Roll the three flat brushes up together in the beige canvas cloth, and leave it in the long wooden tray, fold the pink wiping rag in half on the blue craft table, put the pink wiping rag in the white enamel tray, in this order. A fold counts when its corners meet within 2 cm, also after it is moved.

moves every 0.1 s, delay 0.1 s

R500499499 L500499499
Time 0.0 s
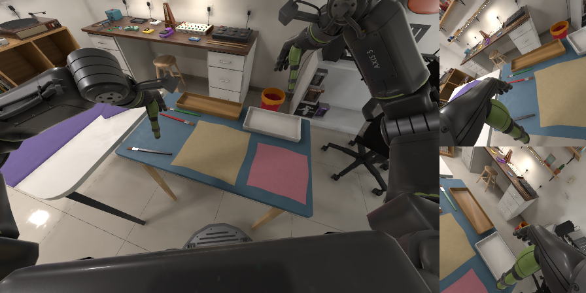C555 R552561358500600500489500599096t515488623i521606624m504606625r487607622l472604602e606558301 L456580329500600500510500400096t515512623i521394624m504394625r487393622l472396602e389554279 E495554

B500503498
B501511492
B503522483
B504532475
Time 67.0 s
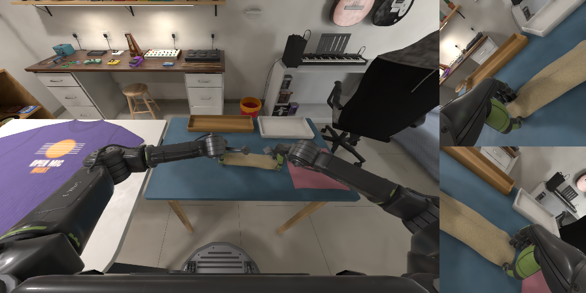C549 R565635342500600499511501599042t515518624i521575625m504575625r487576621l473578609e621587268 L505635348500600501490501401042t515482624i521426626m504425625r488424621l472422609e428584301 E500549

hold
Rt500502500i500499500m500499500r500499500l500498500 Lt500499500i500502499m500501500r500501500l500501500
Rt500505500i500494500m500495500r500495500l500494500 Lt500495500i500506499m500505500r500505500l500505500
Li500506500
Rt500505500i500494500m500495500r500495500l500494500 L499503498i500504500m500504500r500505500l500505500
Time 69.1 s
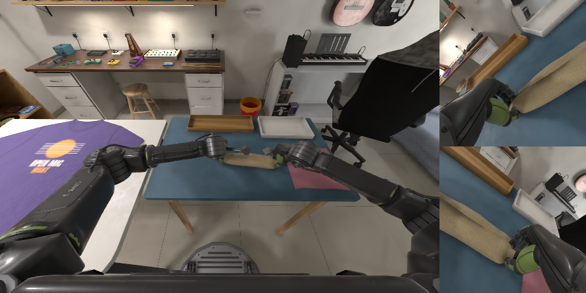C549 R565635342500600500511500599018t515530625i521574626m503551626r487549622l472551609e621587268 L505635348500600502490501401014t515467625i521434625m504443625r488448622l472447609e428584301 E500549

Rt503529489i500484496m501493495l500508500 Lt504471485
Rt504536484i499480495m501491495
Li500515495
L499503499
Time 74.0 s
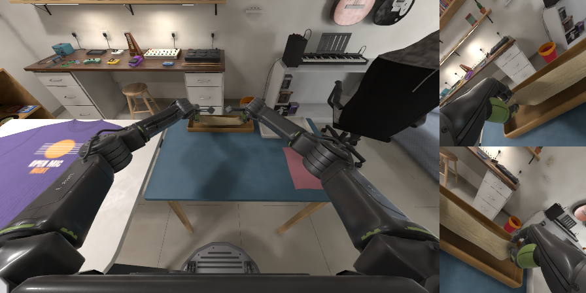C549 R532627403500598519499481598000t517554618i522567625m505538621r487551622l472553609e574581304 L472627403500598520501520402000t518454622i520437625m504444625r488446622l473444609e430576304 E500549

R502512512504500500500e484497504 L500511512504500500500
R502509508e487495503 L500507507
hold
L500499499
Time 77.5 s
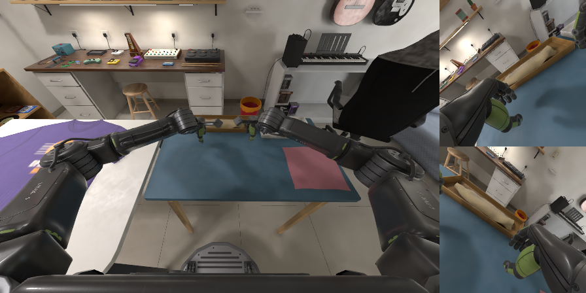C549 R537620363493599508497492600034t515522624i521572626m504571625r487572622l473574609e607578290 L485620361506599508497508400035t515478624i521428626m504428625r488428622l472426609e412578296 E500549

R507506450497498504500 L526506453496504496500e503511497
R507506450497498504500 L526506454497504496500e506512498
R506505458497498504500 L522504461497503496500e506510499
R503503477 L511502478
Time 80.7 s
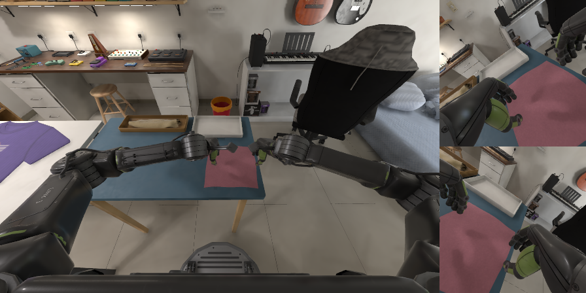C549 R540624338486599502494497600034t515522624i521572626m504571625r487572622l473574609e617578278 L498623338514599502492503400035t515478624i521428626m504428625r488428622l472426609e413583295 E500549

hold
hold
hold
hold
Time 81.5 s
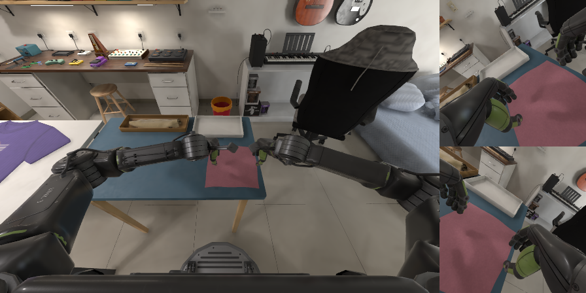C549 R540624338486599502495497600034t515522624i521572626m504571625r487572622l473574609e618578278 L498624338514599502492503400035t515478624i521428626m504428625r488428622l472426609e414583295 E500549

R488520502 L490521503
R490520501 L491521502
R493518500500500500500 L495518500
R497515500 L499516499
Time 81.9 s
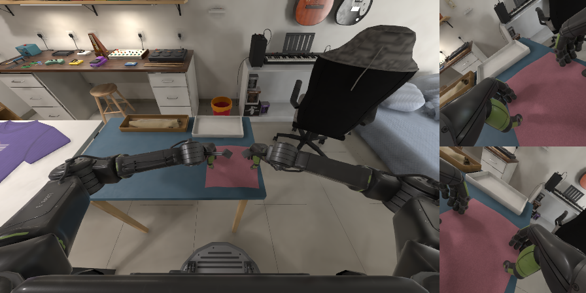C549 R536633339486599502494498600034t515522624i521572626m504571625r487572622l473574609e614583280 L495633340514599502492503400035t515478624i521428626m504428625r488428622l472426609e412586292 E500549

R499510499 L500510500
R500508498 L500509499499500500500
R500507499 L500507499
R500506499 L499506499t501500501
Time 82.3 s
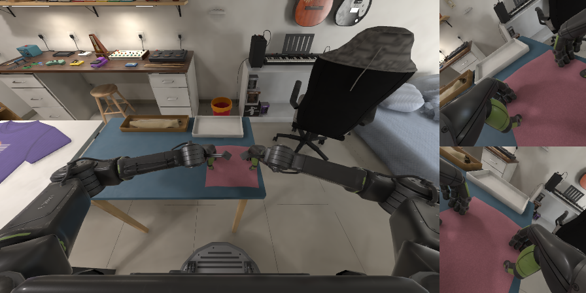C549 R536635340486599502494497600034t515523624i521572626m504571625r487572622l473574609e613585281 L495635341514599502492503400035t514478624i521428626m504428625r488428622l472426609e412588293 E500549

Rm500501501 Lm500501501
R500505499t501499501
R500505499499500499500 L500506499t502500501
Rm500501502
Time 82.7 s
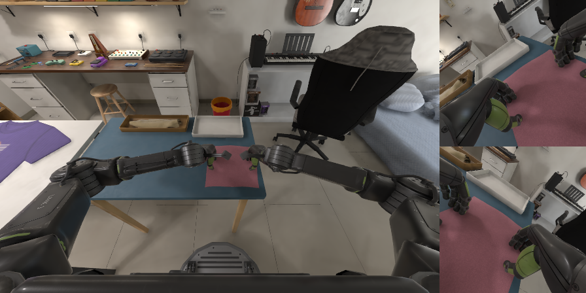C549 R536635340486599502494497600034t515523624i521572626m504571625r487572622l473574609e613585281 L495634340514599501492503400035t514478625i521428626m504429625r488428622l472426609e412588292 E500549

R500506499499500500500
Lt502499500
Rt500504500i500495500m500496501r500494500l500495500 Lt501493500i500506500m500505500r500505500l500504500
R500505498t500505500i500494500m500495500 L499505499499500500500m500506500
Rt500506500i500494500r500494500l500495500 Li500506500r500505500l500505500
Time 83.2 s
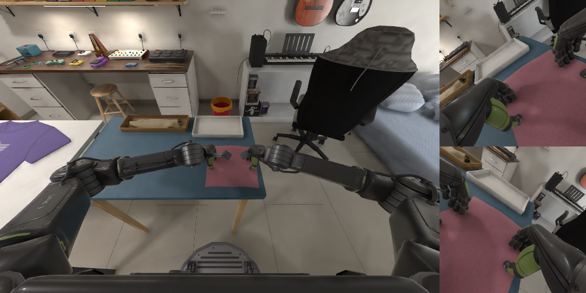C549 R536635340486599502494497600033t515522625i521571626m504570625r487571622l473573609e613584281 L495634341514599501492503400033t514478625i521430626m504430626r488429622l472427610e412588292 E500549

R501504499t500505500i500494500m500495500r500494500l500495500 L499504499t500500499i500506500m500505500r500505500l500505500
R501504499t500505500i500494500r500494500l500495500 Li500506500m500505500r500505500l500505500
Rt500506500i500494500m500496501r500494500l500495500 L500504499i500506500m500505500r500505500l500506500
Rt500506500i500494500m500496501r500494500l500495500 Li500506499m500504500r500505500l500506500
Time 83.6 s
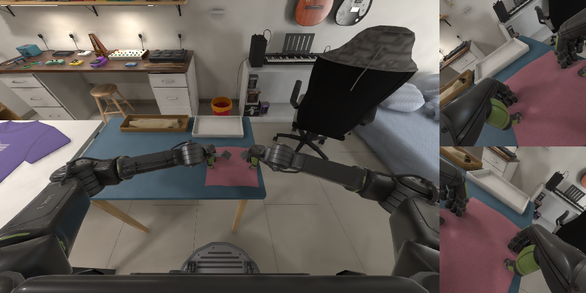C549 R535635340486599501494498600021t515527625i521563626m504563625r487562622l473566609e613584281 L495634340514599501491502400022t515474624i521438626m504437625r488436622l472434610e412588292 E500549

Rt500506500i500494500m500496501r500494500l500495500 Li500506499m500504500r500505500l500506500
Rt500506499i500494499m500496500r500494499l500495500 Li500506500m500504501r500505500l500506500
Rt499506499i500493499m500496500r500494499l500495500 Lr500505500l500506500
R501503498t499506500i500494500m500496501r501494500l500495500 L500504498i500505500m500503501r500505500l501506500
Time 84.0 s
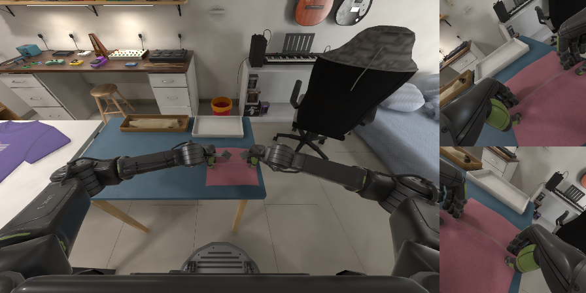C549 R535635340486599501494498600007t516534625i521554625m504557625r487554622l472559609e613584281 L495634340514599501492502400015t515475624i521446626m504444625r488443622l472442610e412588292 E500549

R501503498m500497501r501495500l500495500 Li500506499m500504500r500505500l501506500
Rt500505500i500495499m500497501r500495500l500495500 Li500506499m500504501r500505500l500506499
R500504498t500507499m500496500l500495500 L500504497499500501500m499504500r500505500
Rt500503499m500496500l500496500 Lm499504500r500505500
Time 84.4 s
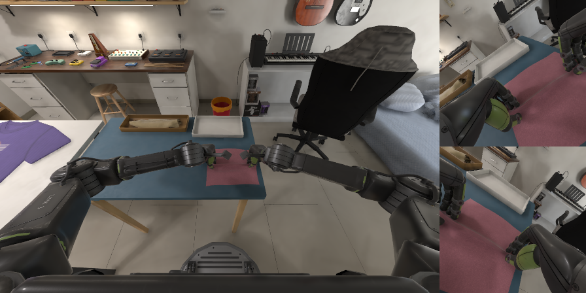C549 R535635340486599502494498600001t516536625i522551626m504553625r487548622l472552609e613584281 L495634341514599501492502400010t515475624i521452625m504449625r487449622l472450609e412588292 E500549

Rt500509497i499495498m500499499 L500505498m500504501
Rt501523492i498488495m500496498 Lt501491499i500502499m500499500
Rt503535484i497481491m500493496 L499504498t502477495i499509496m501502499
Rt504539480i497478489m501491495 Lt504466488i498514493m501504497
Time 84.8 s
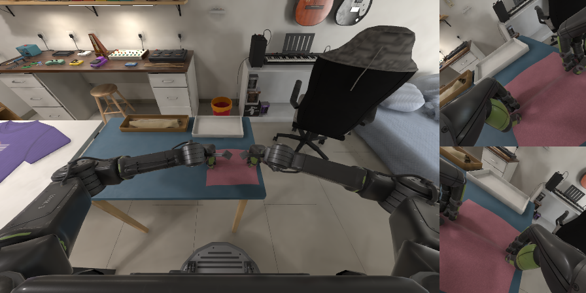C549 R535635340486599502494498600000t515537625i521551626m504552625r487547622l472549609e613584281 L495635340514599501491502400003t515472624i521456623m504453624r488454622l472451609e412588292 E500549

R501503499 Lt504466486i497515492m501506497
Lt504466485m500507496
R500504499 Lm500508496
hold
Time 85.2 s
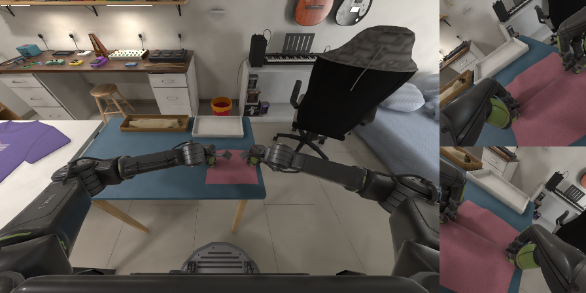C549 R535635340486599501494498600000t516538625i522552626m505552625r487547622l472549609e613584281 L495635340514599501491502400000t515468624i521455624m505453624r488454622l472451609e412588292 E500549

Lt504466485m500509496
hold
R500502499 L500503499
R501496498 L499496499
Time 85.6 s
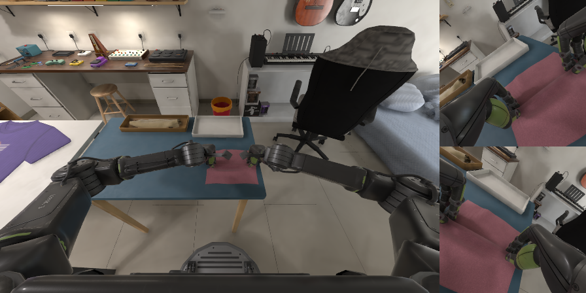C549 R535635340486599501494498600000t516538625i522552626m505552625r487547622l472549609e613584281 L495635340514599501491502400000t516467624i521454624m508453624r488454622l472451609e412588292 E500549

R502487498 L499488499
R503480499 L498480499
R503479498 L498478498501500499500
R502485498 L498485498
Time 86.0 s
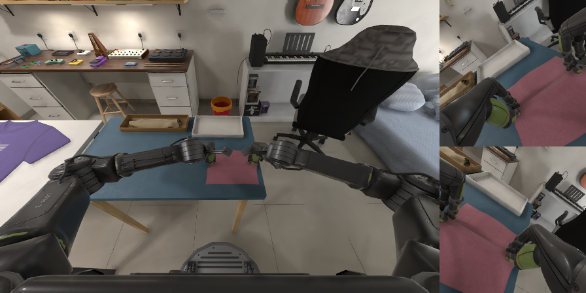C549 R536629339486599501494498600000t516538625i522552626m505552625r487546622l472549609e614581281 L495628340514599501491502400000t516466624i521453624m508453625r488454622l472451609e411585292 E500549

hold
hold
hold
R500483488492500500500 L498484489492499501500
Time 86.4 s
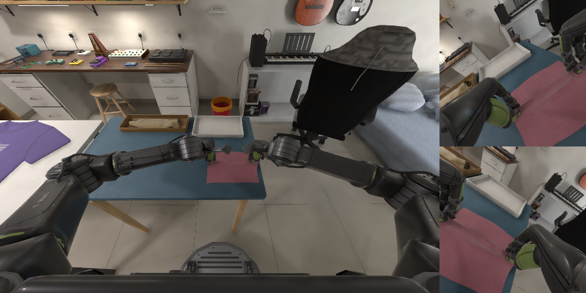C549 R536627339486599501494498600000t516538625i522552626m505552625r487546622l472549609e615581281 L495627339515599501491502400000t516466624i521453624m508453625r488454622l472451609e411585293 E500549

R500467476485500499500 L497468476485499502500
R500462468483500499500 L498462469483500502500e504476512
R499465465482500499500 L498466465483500502500
R499468461483500499500 L498469461483500502500
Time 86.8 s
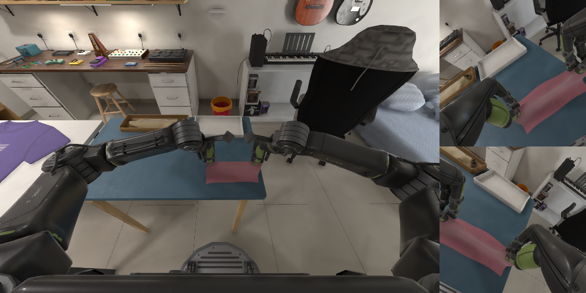C549 R536615328487597481494518598000t516539625i522552626m505552625r487546622l472549609e615575283 L495615329513597481492482402000t516466624i521453624m508453625r488454622l472451609e412579296 E500549

R499473463485500499500 L497474463484500502500
R501485489489500499500 L498485489489500502500
R501497521494500499500i496477489 L499497519494501501500
R502507541t504537481 L500506540
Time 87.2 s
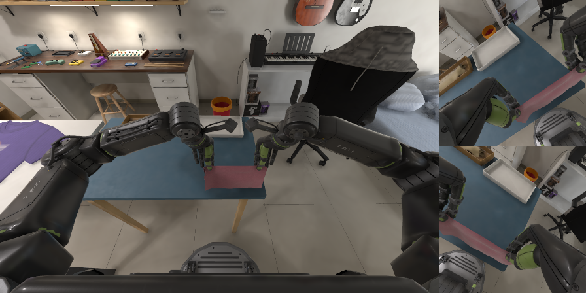C549 R536607321488592463495537593000t516539625i522552626m506553625r487546622l472549609e613570288 L495607322511592463492463407000t516466624i521453625m508453625r488454622l472451609e415574300 E500549

R502512548 L500511549500500500500
R502517547505500500500 L499517548506500500500
R502522543512500500500 L499522543512500499500
R503526538516500500500 L499526538515500499500e501510497
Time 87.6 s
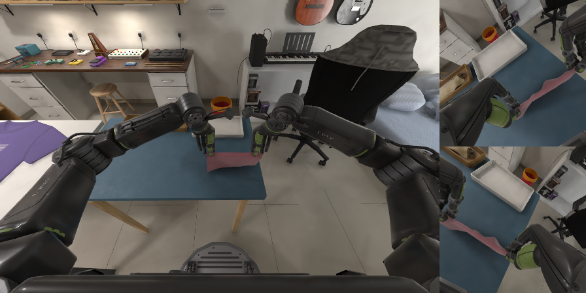C549 R536613339488593466495533594000t516539625i522552626m506553625r487546622l472549609e608571291 L495613339511594467492467406000t516466624i521453625m508453625r488454622l472451609e418575300 E500549

R503527534518500500500 L499528534517500499500e500511496
R503525528519500500500 L499525528519500498500
R503523522519500501500 L498522522519500498500
R502521519519501501500 L498521519519500498500
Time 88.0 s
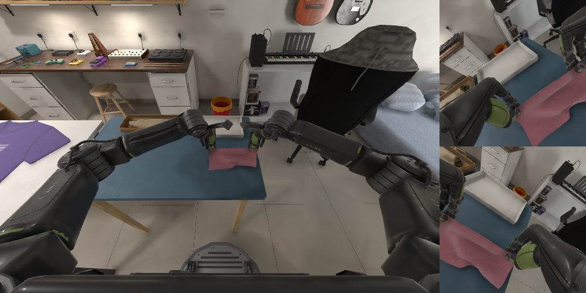C549 R536625354487599491494508599000t516539625i522552626m506553625r487546622l472549609e607577289 L495624354513599491492492401000t516466624i521453625m508453625r488454622l472451609e418580298 E500549

R502520518519501500500 L498520517519500498500
R502516515520500500500 L498516514519499498500
R502511511518500500500 L498512511518499499500
R502505505511500500500 L498506505512500499500
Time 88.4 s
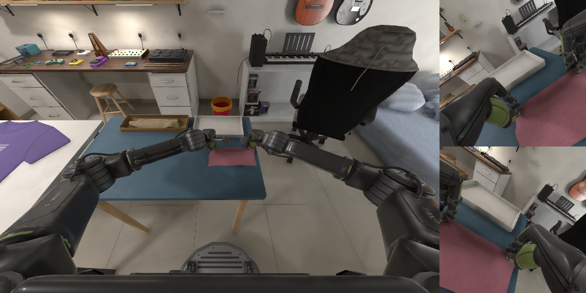C549 R536632362485597518494481598000t516539625i522552626m506552625r487546622l472549609e608585285 L495632362515597517492519402000t516466624i521453625m508453625r488454622l472451609e417587294 E500549

R502501501505500500500
L498499500
hold
hold
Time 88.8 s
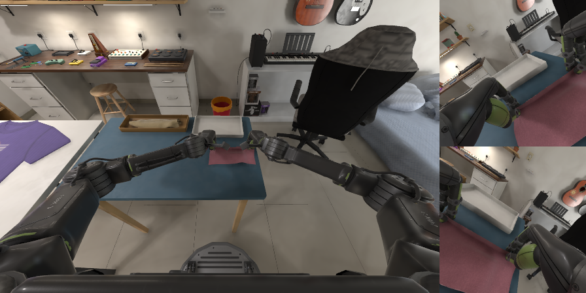C549 R536633363485596525494474597000t516539625i522552626m506552625r487546622l472549609e609588283 L495633364516596524492526404000t516466624i521453625m508453625r488454622l472451609e416591292 E500549

R500499499500500500500 L500499499
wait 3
L500499499
hold
hold
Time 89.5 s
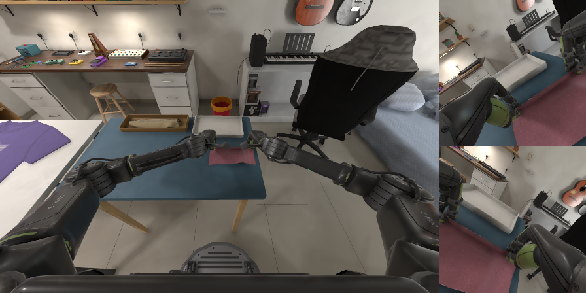C549 R536633363484596524494475597000t516539625i522552626m506552625r487546622l472549609e609588283 L496633364516596524493526404000t516466624i521453625m508453625r488454622l472451609e417591292 E500549

R499499499
Rt504536481i496478490m499491496r500501500 Lr500499500
Rt502524489i498488495m499497498r500506501l499505501 Lt502478491i499508495m497503497r499494500l499495501
Rt500503497i499504499m499508500r500513501l499512501 Lt500495498i500492500m497490500r499483502l499486501
Rt499490499i499515500m500512500r500515500l500518500 Lt499506501i500484502m498485501r499482500l500483501
Rt499488499i499516500m500514500r500514499 Lt499510501i499482500m498482500r501487500l501488500
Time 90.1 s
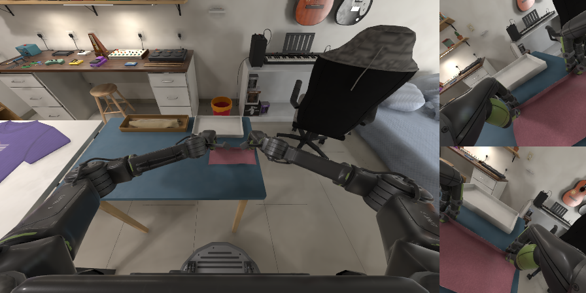C549 R536633363485596524494475597001t515538624i522553626m504557624r487555622l471557610e608588283 L496633364516596524493526404001t516463623i521448625m505447625r487443623l471442610e417591292 E500549

Rt500487501i499514499m500509501l501506499 Lt499511502i500486500m499488500r501493499l501493499
Rt500495501i500505500m500504501r500505500l501504499 Lt500505501i500494500m499495500l501496499
Ri500501500 Li500499500
Rm500499500l500502500
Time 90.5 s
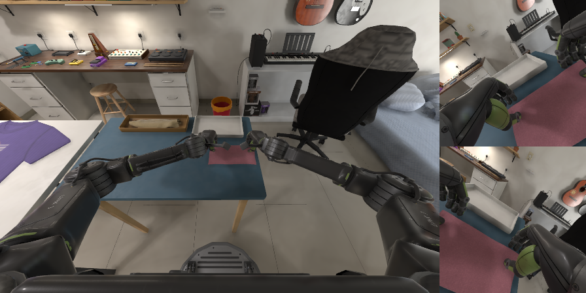C549 R536633363485596524494474597027t515526624i521568625m504568625r487566621l472567609e608588283 L496633364516596524493526404026t515473624i521432625m504433625r487433622l472432609e417591292 E500549

Ri500499500 Li500501500
R500498500 L499499500
R501496503499500500500 L498497503499500500500
R501493506496501499500 L497494506496500501500
R500488506491501499500 L498490506491500501500
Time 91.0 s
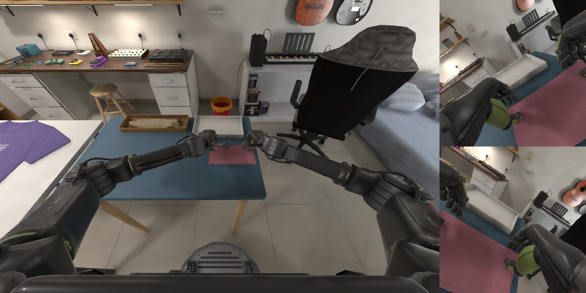C549 R537633364485596524494475597025t515526625i521567626m504567625r487567622l472569609e608587284 L495633364516596524492525403025t515473625i521433625m504433625r487432622l472431609e417590293 E500549

R500485504487500499500 L498485505487500501500
R500483503485500500500 L499483504485500502500
R499484502486500500500 L500484502487500502500
R499489501492500500500 L500489500492500501500
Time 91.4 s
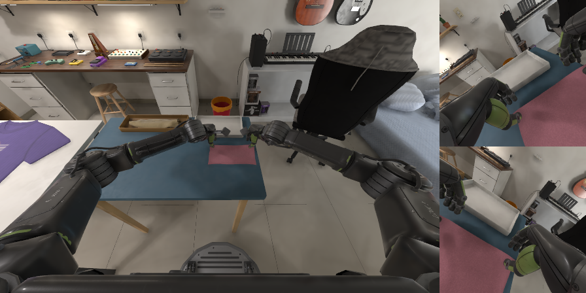C549 R537627365486599504495495600025t515526625i521567626m504567625r487567622l472569609e605579291 L495627366514599504492505400026t515474625i521433625m504433625r487432622l472431609e420582299 E500549

hold
L500499499
R500499499500500500500
R500499499
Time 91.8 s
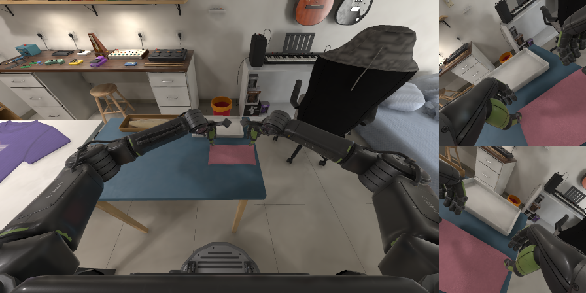C549 R537625365486599499495500600025t515526625i521567626m504567625r487567622l472569609e604578291 L495625366513599499492500400026t515474625i521433625m504433625r487432622l472431609e421581299 E500549

hold
hold
hold
R500506500500499500500 L501505498500499499500
R502518502499497500500 L504516497499498499500
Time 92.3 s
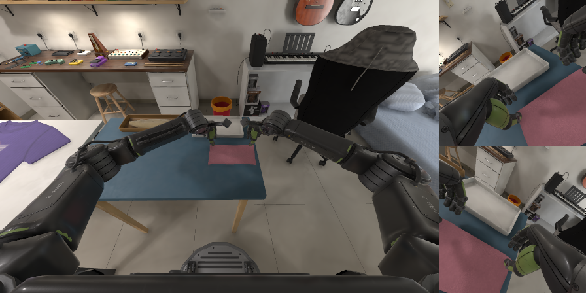C549 R537626366486599499494500600025t515526625i521567626m504567625r487567622l472569609e604579291 L495626366514599499492500400026t515474625i521433625m504433625r487432622l472431609e421582299 E500549

R502523502499497499500 L504521497499498499500
R501519501 L502518498
R500512499
R499506498 L499499499
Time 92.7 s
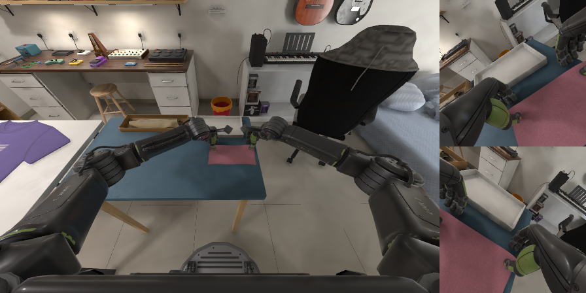C549 R538634366487599498492501600025t515526625i521567626m504567625r487567622l472569609e603581291 L496634365514599498494499400026t515474625i521433625m504433625r487432622l472431609e423585298 E500549

hold
L499499499
Rt501500500
hold
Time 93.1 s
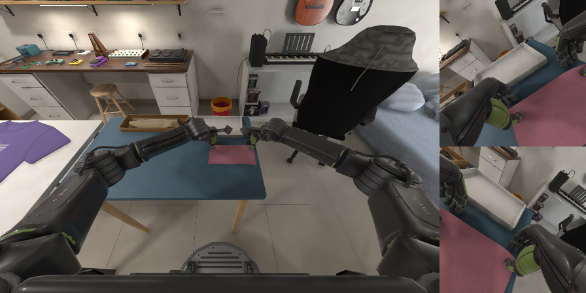C549 R537635367487599498492501600025t514527625i521567626m504567625r487567622l472569609e603582291 L496633365515599499494499400026t515474625i521433625m504433625r487432622l472431609e423585298 E500549

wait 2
L500500499
L500501500
Rt501499499m500501500 L500501499
L500500499
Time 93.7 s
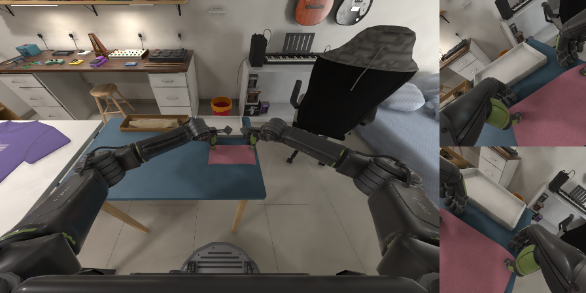C549 R538635367487599498492501600025t514527624i521567626m504566625r487567622l472569609e603582291 L496634366514599499494499400026t515474625i521433625m504433625r487432622l472431609e423586298 E500549

R500500499t502499500
Lt500499500
hold
Lt500499499
Rt501500500m499501501
L500500499500499501500
L500501499
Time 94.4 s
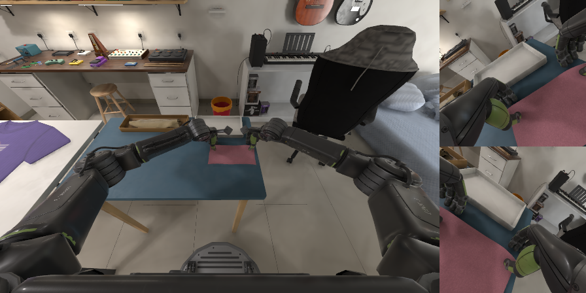C549 R538635366487599498492501600025t516527624i521567626m504567625r487567622l472569609e603582291 L496634365514599498495499400025t515473624i521433625m504433625r487432622l472431609e423586298 E500549

Rt500500501m500501501
R500501499 L499501499t500501501
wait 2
Rt499500500 Lm501500500
hold
Rt499506500i500495500m500495500r500495500l500495500 Lt500495500i500505500m500505500r500506500l500505500
hold
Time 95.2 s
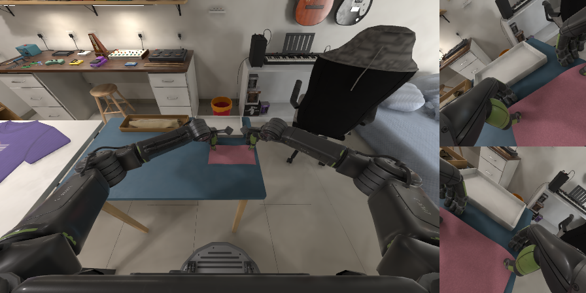C549 R538635367487599498492501600025t516527625i521567626m504567625r487567622l472569609e603582291 L496634366514599499495499400024t515472624i521433625m504433625r487432622l472431609e424586298 E500549

Rt499506500i500494500m500494500r500494500l500495500 Lt500495500i500506500m500505500r500506500l500505500
R500501499t500507500i500494500m500494500r500494500l500495500 Lt500494500i500506500m500505500r500506500l500505500
R500500499t500507499i500494500m500494500r500494500l500495500 L500501500t500494500i500506500m500505500r500506500l500505500
Rt500507499i500494500m500494500r500494500l500495500 Lt500494500i500506500m500505500r500506500l500505500
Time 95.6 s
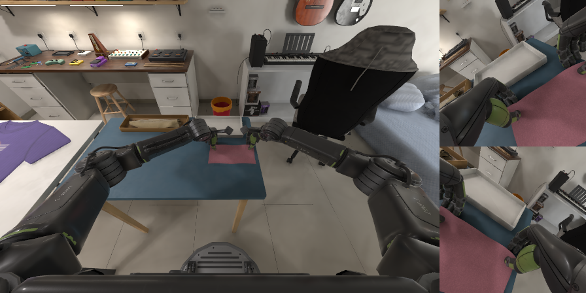C549 R538635367487599498492501600011t515533625i521559626m504559626r487559622l472562609e603582291 L497634366514599498495499400012t515467625i521441626m504440625r487441622l472438609e424586299 E500549

Rt500507499i500494499m500494499r500494500l500494500 Lt500493500i500506500m500505500r500506499l500505500
Ri500494500m500494500r500494500l500495500 Lt500493499i500506499m500505500r500506499l500505500
Rt500505500i500494500m500494500r500494500l501494500 Lt500493499i500507499m500505500r500506500l500505500
R500501499t500506500i500493499m500494500r501494500l501494500 Lt500492499i500506499m500505500r500505500l500505500
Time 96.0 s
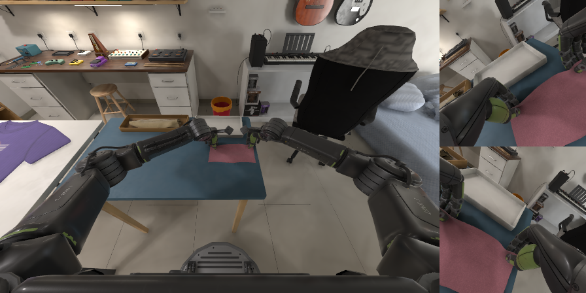C549 R538635367487599498492501600001t515538625i521554626m503554626r487553622l472556609e603582291 L497634366514599498495499400002t515462625i521447626m504446625r487448621l472443609e424586298 E500549

Ri499496499m501498499l500494500 L499501499t500496499i500506498m500506499r500504500l500505500
R500501498t500511497i499493498m501496498 Lt500495498i499504499m500504499l501505500
Rt501517494i499489496m501494497 Lt500489497i499507498m500503498
R500501499t501519492i499487495m501492496 L499501499t501483495i499509497m500504498
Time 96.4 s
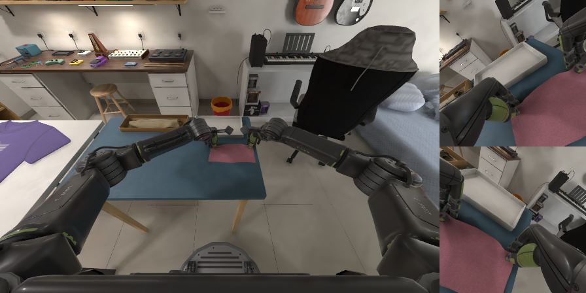C549 R538635367487599498492501600000t515538626i521553626m504552627r488547622l472549609e603582291 L497634366514599499495499400000t515463626i522448626m504449626r487453622l472450609e424586298 E500549

Lt501479493i499511496m501505497
Rt501519493
Rm500494497
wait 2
R500492501500499500500 L498494501
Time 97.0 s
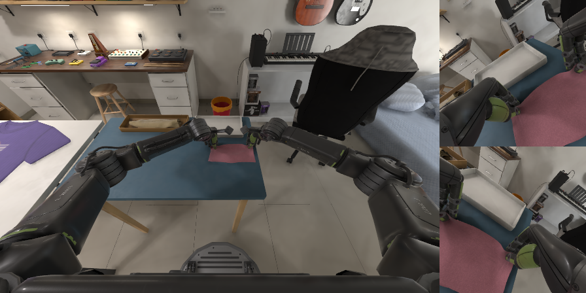C549 R538635367487599498492501600000t516539625i523551626m504550626r488547622l472549609e603582291 L497634366514599499495499400000t516463626i522449626m504448626r487453622l473452609e424586298 E500549

R500484503500499501500 L498486503
R501479504t501517494i497490496 L498481504
R501481503t500512496i498492497m500497498 L498481503
R500487501t500511497i498492497m500497499 L499487501
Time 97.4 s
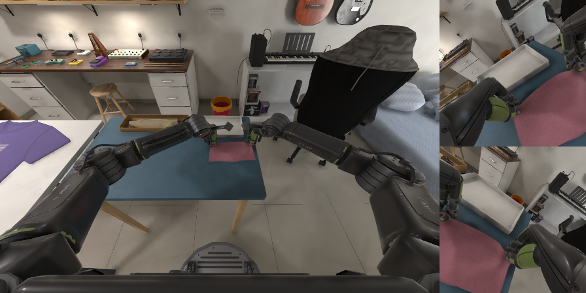C549 R538630368486599498491501600000t515539625i522552626m504550626r488547622l472549609e604579291 L496630366514599498495499400000t516463626i522449626m504448626r487453622l473452609e423584299 E500549

hold
hold
hold
L499499499
R497498501 L497498501
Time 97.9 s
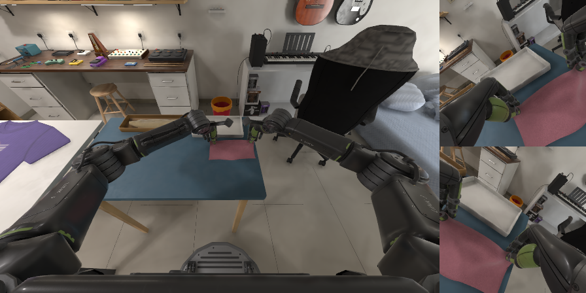C549 R538627368486599498491501600000t515539626i521553626m504550626r488547622l472549609e604578292 L496627367514599498495499400000t516463626i522449626m504448626r487453622l473452609e423582299 E500549

R485496510503500500500 L485496510503501500500
R471493519506501500500 L471492520506501499500
R464491524507501500500 L464491525507501499500
R465492526508501500500 L465492526508501499500
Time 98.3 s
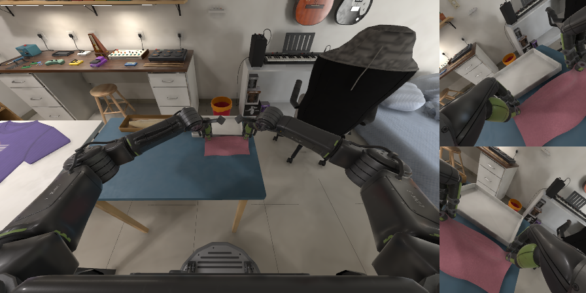C549 R530625374486599503492496600000t515539626i521552626m504550626r488547622l472549609e598579296 L488625373514599504494505400000t516463626i522449626m504448626r487453622l473452609e420582298 E500549

R475494529509501500500 L475494529509500499500e493495499
R485497532509501501500t501512496i499491497 L484497533509500500500
R494500534509500501500t501514495i499490496m501496498 L494499535509500500500
R499502534509500501500t501515495i499489496 L499501535508500499500
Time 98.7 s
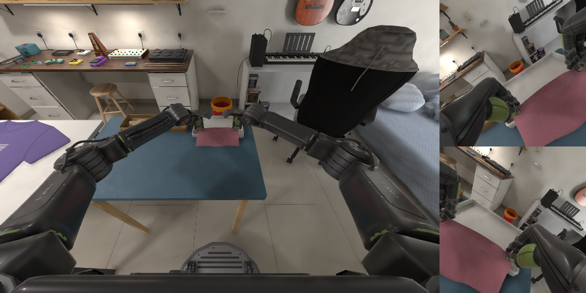C549 R520623388485598515493484598000t515539626i521552626m504550626r488547622l472549609e586579302 L478623388515598516493517402000t516463626i522449626m504448626r487453622l473452609e417580298 E500549

R502504534508500501500t501517494m501495498 L501503533508500499500
R502506532508500500500t501518493i498488495m500495497 L501505531508500500500
R501508526507500500500t501519493 L501509526507500500500
R501511521506500500500 L501511521506500499500
